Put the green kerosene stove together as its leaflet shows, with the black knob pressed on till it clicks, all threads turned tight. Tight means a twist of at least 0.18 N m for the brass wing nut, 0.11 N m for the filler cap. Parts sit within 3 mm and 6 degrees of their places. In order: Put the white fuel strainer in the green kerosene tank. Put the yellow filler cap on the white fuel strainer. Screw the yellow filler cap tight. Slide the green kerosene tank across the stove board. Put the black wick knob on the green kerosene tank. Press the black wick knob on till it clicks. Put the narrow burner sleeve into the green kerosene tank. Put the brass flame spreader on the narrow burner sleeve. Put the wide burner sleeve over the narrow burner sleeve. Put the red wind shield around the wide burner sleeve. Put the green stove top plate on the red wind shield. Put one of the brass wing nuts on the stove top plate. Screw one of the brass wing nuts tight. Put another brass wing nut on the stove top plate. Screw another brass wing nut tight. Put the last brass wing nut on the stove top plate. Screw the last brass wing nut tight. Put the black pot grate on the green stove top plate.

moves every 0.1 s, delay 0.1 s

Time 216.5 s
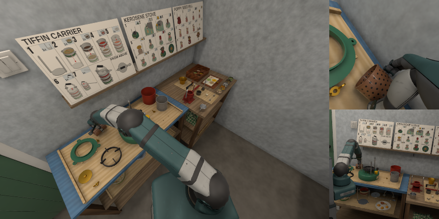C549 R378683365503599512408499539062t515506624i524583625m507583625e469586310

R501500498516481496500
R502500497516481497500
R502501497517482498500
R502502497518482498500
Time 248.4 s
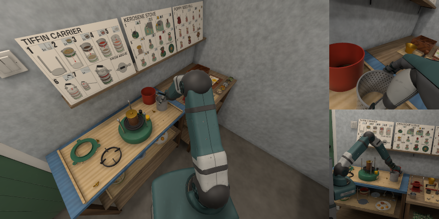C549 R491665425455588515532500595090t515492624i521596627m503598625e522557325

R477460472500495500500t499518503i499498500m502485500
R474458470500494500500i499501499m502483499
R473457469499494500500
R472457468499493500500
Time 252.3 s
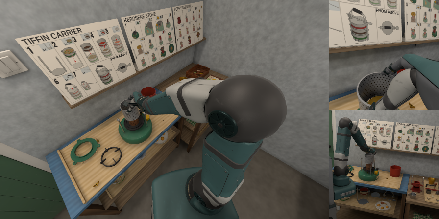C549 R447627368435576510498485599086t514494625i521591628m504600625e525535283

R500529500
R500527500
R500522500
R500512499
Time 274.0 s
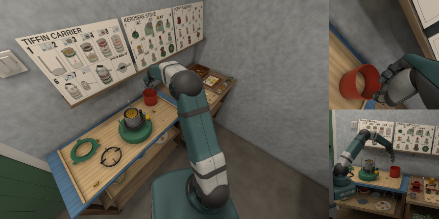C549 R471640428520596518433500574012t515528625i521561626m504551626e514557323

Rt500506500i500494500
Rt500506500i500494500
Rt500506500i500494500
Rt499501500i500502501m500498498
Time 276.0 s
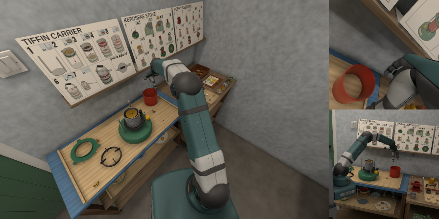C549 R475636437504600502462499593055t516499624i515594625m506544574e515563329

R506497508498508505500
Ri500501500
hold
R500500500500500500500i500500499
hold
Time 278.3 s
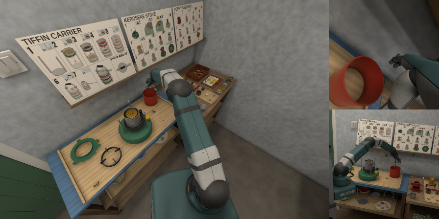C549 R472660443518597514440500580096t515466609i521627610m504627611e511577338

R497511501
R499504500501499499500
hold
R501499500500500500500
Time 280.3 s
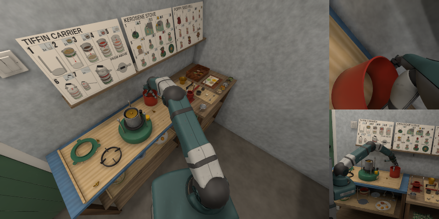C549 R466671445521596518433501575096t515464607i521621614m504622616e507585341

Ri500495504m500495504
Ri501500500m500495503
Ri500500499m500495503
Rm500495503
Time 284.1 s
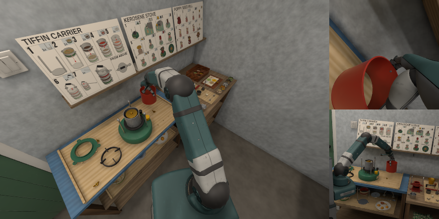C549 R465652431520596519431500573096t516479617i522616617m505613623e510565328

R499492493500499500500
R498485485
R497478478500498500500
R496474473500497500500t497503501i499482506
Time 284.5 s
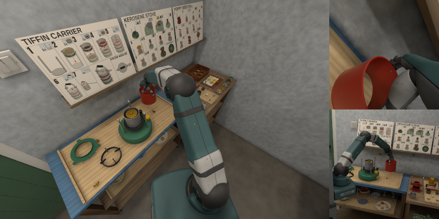C549 R464647426519596520430499571096t516479617i522615617m505613623e511559324

R496471471500497500500
R496470469500497500500
R495470469499497500500
R495471470499497500500
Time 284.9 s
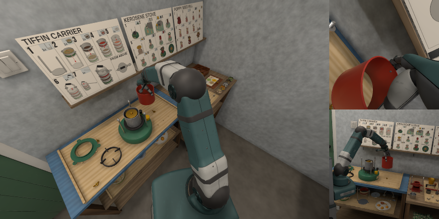C549 R463634413518596521427499568096t516479617i523615617m505612623e514549312

R495470470499497500500
R495470469499497500500
R495470469500496500500
R495471469500496500500
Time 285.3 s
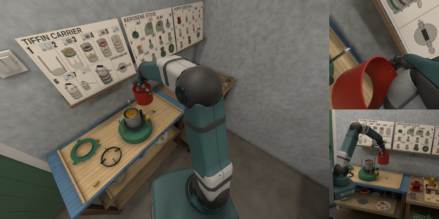C549 R461622400517596522424499564096t516479617i523615617m505612623e517542300

R495471469499496500500
R495470469499496500500t496504501i498481506
R495470470499496500500
R494471469499496500500
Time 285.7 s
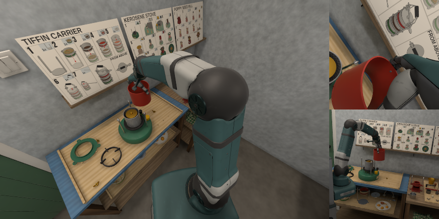C549 R459610387516596523420499560096t516479617i523615617m505612623e522537289

R491476467499495500500
R488484467500494500500
R483502471500494500500
R479519478499494500500
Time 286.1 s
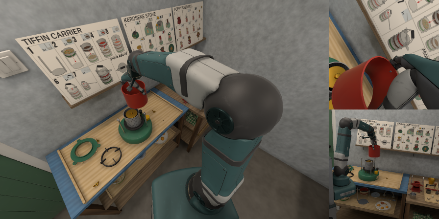C549 R454604375514596524415499553096t516479617i523615617m505612623e526535281

R479528485499495500500
R481529489500496500500
R486523491500497500500
R490516494500498500500
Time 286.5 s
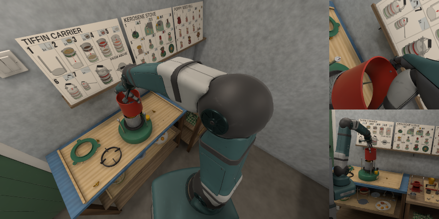C549 R447615369513596524412500548096t516479617i523615617m505612623e523536283

R494507497500499500500
hold
hold
hold
R500503500498503501500
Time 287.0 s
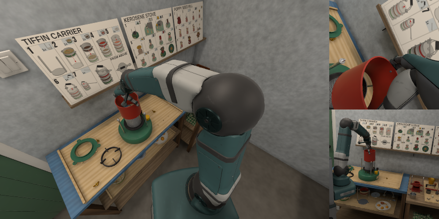C549 R446617369513596524412500547096t516479617i523615617m505612623e522536284

R500507500497505503500
R500515500
R500523500
R500527500
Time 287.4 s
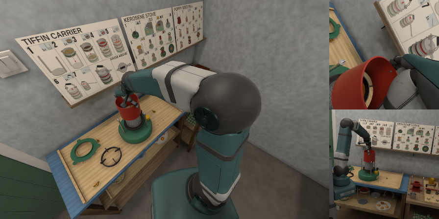C549 R445622369511597521414499551096t516479617i523615617m505612623e520537286

R500528500
R500527500
R501527499
R500524500
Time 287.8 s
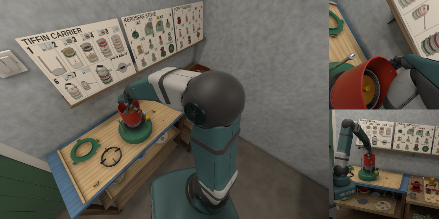C549 R445634369511597521414499551096t516479617i523615617m505612623e517538289

R500520500
R500511500
hold
hold
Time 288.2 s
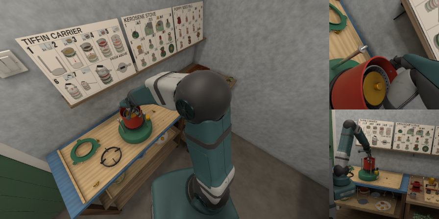C549 R445641369511597521414499551096t516479617i523615617m505612623e515539292

hold
R500500499502497499500
R499500498504494497500
R499500497505492497500
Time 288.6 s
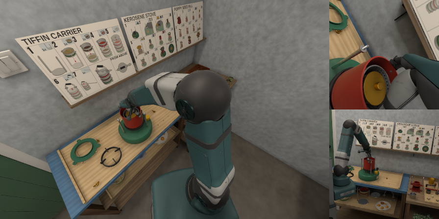C549 R445641368512596525412499547096t516479617i523615617m505612623e515539291

R498499497504493497500
R499500497502495498500
R500501499501498499500
R500503500
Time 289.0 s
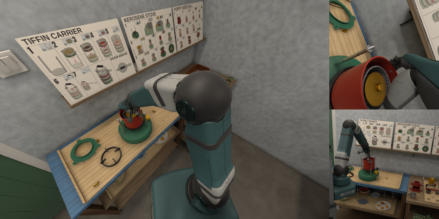C549 R445641368513595530409500541096t516479617i523615617m505612623e515539291

R500503500
R499502498
R499500497
R499500497500499500500
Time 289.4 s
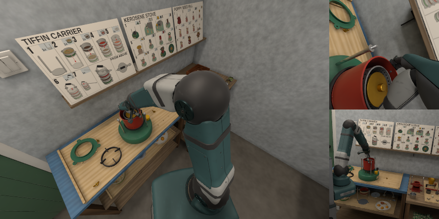C549 R445643367513595529409500541096t516479617i523615617m505612623e514539291

R499500498500500500500
R500501500499502501500
R501501502497504502500
R502501503496506502500
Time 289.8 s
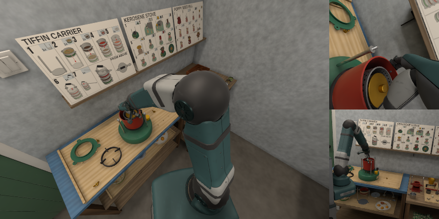C549 R444643367513595527410500543096t516479617i523615617m505612623e514540292

R502502503496506503500
R502502504497506502500
R502502504498505502500
R502501503
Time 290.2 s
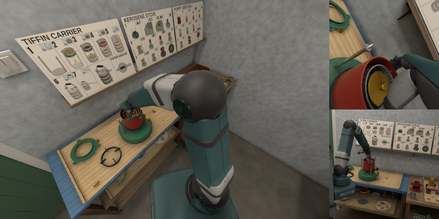C549 R445644368511597522414499550096t516479617i523615617m504612623e514540293

hold
R501500500
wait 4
R501500500
hold
hold
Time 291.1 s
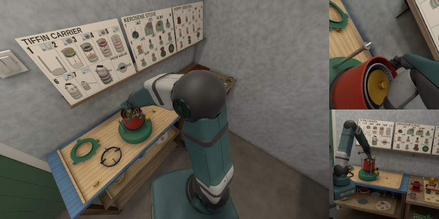C549 R446644369511597522414499551096t516478617i522615617m504612623e514540293

hold
R500501500t498502502i499491503m501492501
Rt499500500i500500501m500500501
Rt501498499i500502499m500502499
R500501500t502497497i500504497m500504497
Rt499493496i499507494m500509492
Rt498494496i499509493m500511490
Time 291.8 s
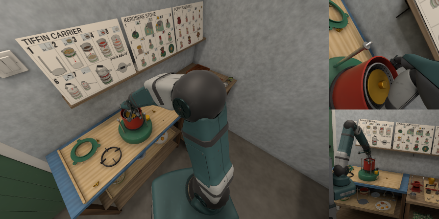C549 R446644369512597521414499551096t517474615i523620614m504616621e514540293

Rt497495495i499507495m500508493
Ri499500501m500502498
Rt498499498i499496504
hold
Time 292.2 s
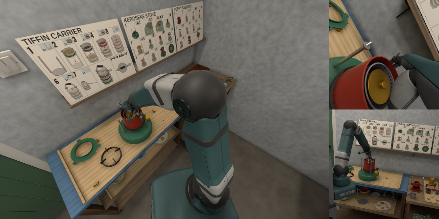C549 R446644369512597522414499551096t514466609i521625611m504625613e514540293

Rt500502502
Rt500502502
Rt500503502
R499497500499500500500t500503501
R499489500t501503501
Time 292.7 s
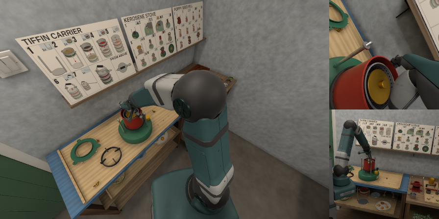C549 R446644369512597521414499551096t514468610i521623613m504624614e514540293

R498485500
R499484499t501500501
R499488500
R500494500
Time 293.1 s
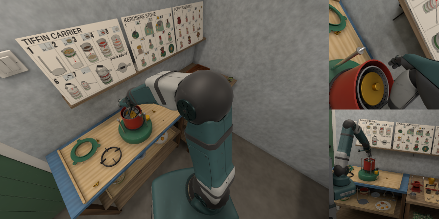C549 R445638369512597521414499551096t515470612i521623613m504624614e516539291

hold
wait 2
Rt500502502i499498502m499492503
Rt501507506i497493506m499463503
Rt501512509i496487509m500432485
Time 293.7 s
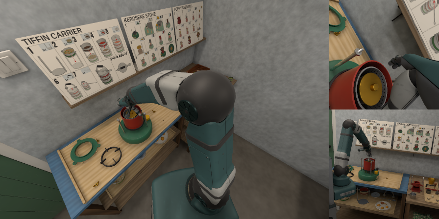C549 R445638369512597521414499551096t515471613i520622614m504619615e516539290

Rt498515508i496485508m502433465
Rt500512506m503458460
Rt500507503
Rt502503501i499498501
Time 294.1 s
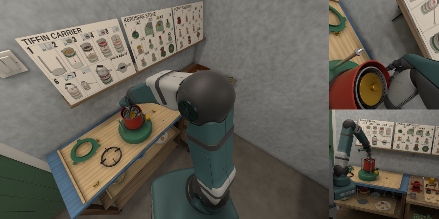C549 R445638369512597521414499551076t515486622i516607623m506546581e516539290

Rt501502501m500499496
hold
Rt500502501
R499500499500501501500t500509502i500494502
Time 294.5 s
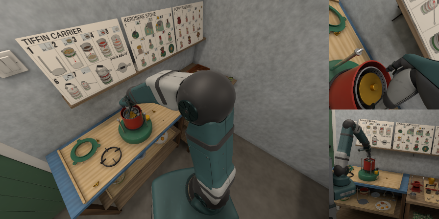C549 R445638369512597521414500551073t515487623i515606624m506544575e516539291

R492497492499501502500t500514502i500488502
R484494484498500503500t500511501i500488501
R475490475496501505500t501501501i500488500
R468487467495501507500t500497500
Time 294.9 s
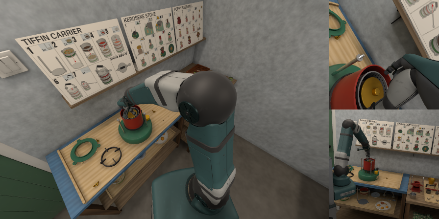C549 R441636364509598519414498551054t515499625i515593626m506544574e516538288

R464486463494501508500t500515500i500489501m500500498
R461488461493502508500t500503500i500496500m501500500
R459497463491503509500t500508499
R457507466491505509500t500501500i500495500
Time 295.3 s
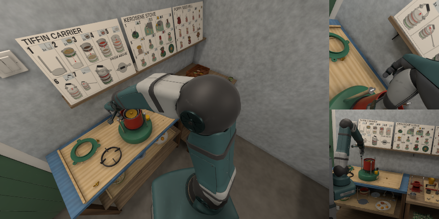C549 R426631349498600509416493554045t515504625i515584626m506544574e513538285

R458521473490506509500t501518500i501480498m500500497
R460533479490507509500t500502500i500501500m499500500
R463541484490508509500t500499499
R465543486491508508500t500495499m500500502
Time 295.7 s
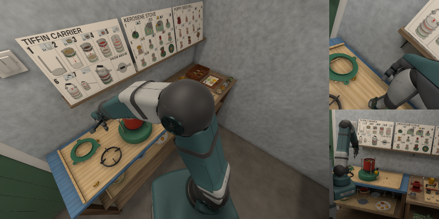C549 R408641338486599496423492563033t515512625i516577626m506544573e501543288

R466544488491508508500
R467545489490509508500
R467546489490509508500i500501500
R467545489490509508500
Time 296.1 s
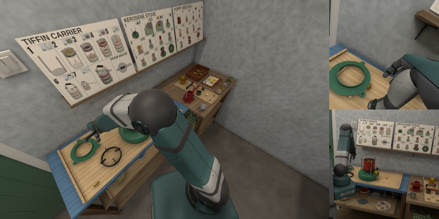C549 R394659333475595484432494573041t515509625i515585626m506544574e486554293

R469542490491508507500
R472539492491508507500
R479530494493506505500
R486520496496504504500
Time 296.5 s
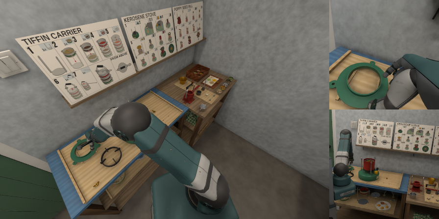C549 R381676328464590475441499581041t515508624i515585626m506544574e474567295

R494510498
R498504499499501501500
R500500500
hold
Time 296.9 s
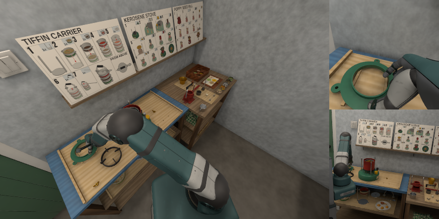C549 R378680327461588473443500582041t515508624i515585626m506544574e472570296

hold
hold
R500500501
R500499501
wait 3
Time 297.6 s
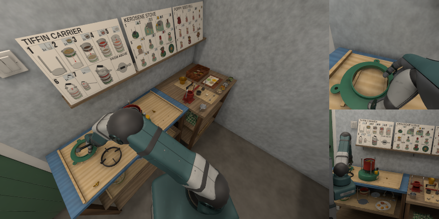C549 R378680328461588473444500583041t515508624i515585626m506544574e472570296

R492502501501498499500
R483503503502497498500
R476505504503495497500
R475505504503495497500
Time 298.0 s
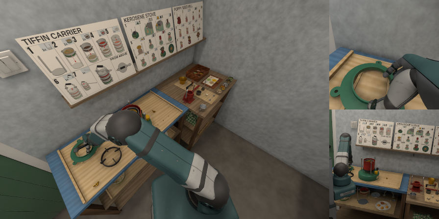C549 R372681329465590474440499580041t515508624i515585626m506544574e469574296

R481508503502496498500
R488511502
R495512502501499500500
R499511501
